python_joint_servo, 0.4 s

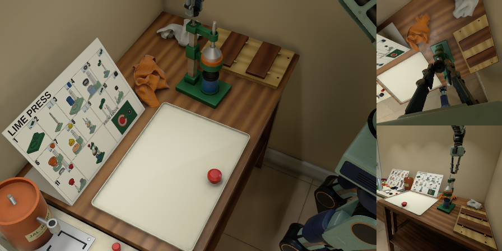R joints 16 61 53 40 136 -92 -164, 693 2 341, 0 1 -100, -2 -100 -1, 29. Torso joints 416. Base. Camera 34 836 1100, 39 -48 -78, -77 -64 1
arm.servo_j([0.286, 1.069, 0.927, 0.699, 2.376, -1.599, -2.870])
arm.gripper.move(0.029)
torso.move(0.416)
base.move(0.000, 0.000, 0.000)

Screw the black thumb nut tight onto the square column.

arm.servo_j([0.297, 1.078, 0.923, 0.736, 2.360, -1.562, -2.877])
arm.gripper.move(0.023)
